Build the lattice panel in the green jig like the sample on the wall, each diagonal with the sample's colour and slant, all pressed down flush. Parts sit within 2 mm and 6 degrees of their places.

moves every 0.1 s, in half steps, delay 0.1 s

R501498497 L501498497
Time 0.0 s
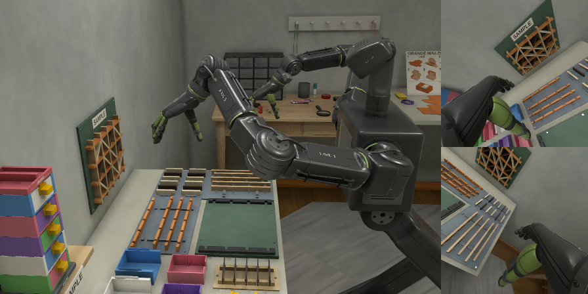C523 R539625623500600500400500509096t515488623i521606624m504606625r487607622l472604602e637573642 L469604514500600500600500490096t515512623i521394624m504394625r487393622l472396602e525591452

B499498504
B498494513
B496488525
B494482538
B492477549
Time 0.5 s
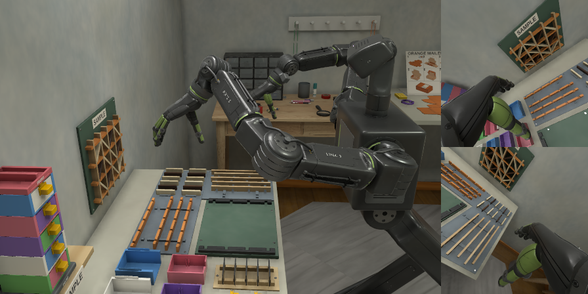C523 R535625622500600500400500504096t515488623i521606624m504606625r487607622l472604602e633573645 L471604509500600500600500496096t515512623i521394624m504394625r487393622l472396602e529591451

B491473558
R503498501 B490469566
B490466572
B489465575
B489465575
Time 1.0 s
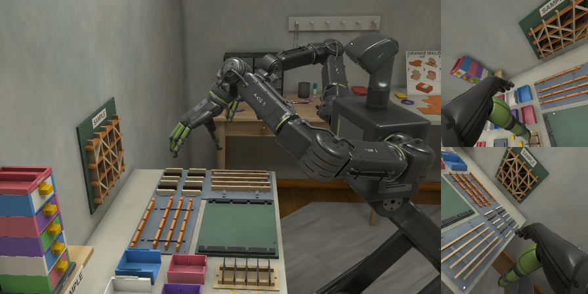C523 R519625617500600500402500479096t515488623i521606624m504606625r487607622l472604602e610573662 L485603492500600500598500520096t515512623i521394624m504394625r487393622l472396602e553591449

B490465574
B490467570
B490470565
B491473557
B493477548
